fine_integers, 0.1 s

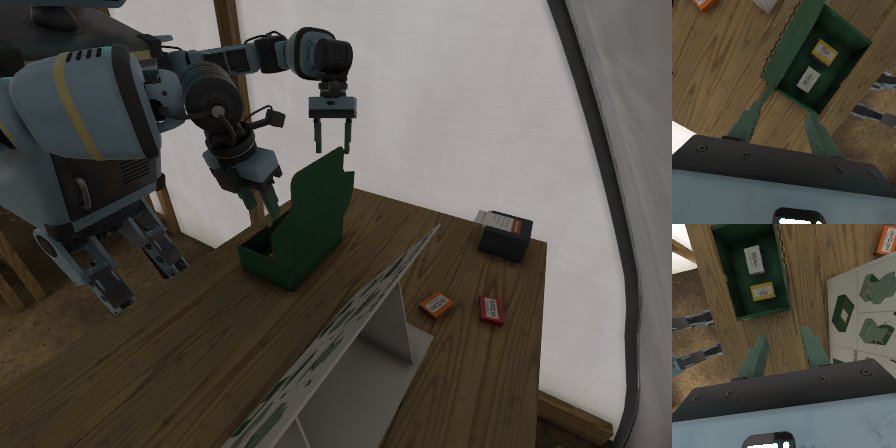R 591 -94 258, 4 31 -95, 99 -14 0, 45. L 609 206 267, 10 -24 -96, -98 -19 -5, 61. Base. Camera 886 -494 544, -29 78 -56, 93 36 1
59072,-9371,25774,-21973,-19102,-3457,4500,60873,20610,26744,23042,-19128,3556,6105,0,0,0

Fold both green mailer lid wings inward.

60315,-8881,24775,-21974,-19145,-3519,4500,62150,21545,26840,21136,-20435,3132,6105,-1,-2,-1
